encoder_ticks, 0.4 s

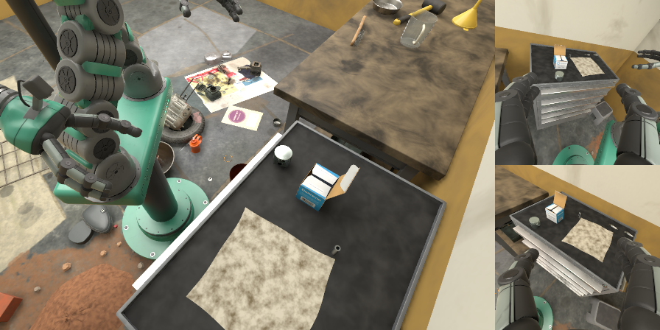R joints 122 -13 8 35 44 31 -27, 263 -390 259, 85 -13 -52, -3 -98 19, 119, tips 0 -69 146, 12 67 147, -12 67 147. L joints 24 -8 16 35 49 20 4, 383 30 288, 42 -85 -33, -83 -50 25, 119, tips 0 69 146, 12 -67 147, -12 -67 147. Camera 469 -631 606, 1 56 -83, 100 1 3
3433,1901,2143,2445,2553,2404,1746,119,0,-69,146,12,67,147,-12,67,147,2318,1953,2225,2447,2607,2271,2093,119,0,69,146,12,-67,147,-12,-67,147

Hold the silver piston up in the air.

3198,1892,2006,2448,2741,2389,1786,90,0,-56,146,12,49,147,-12,49,147,2213,1966,2193,2438,2632,2261,2060,91,0,57,146,12,-49,147,-12,-49,147
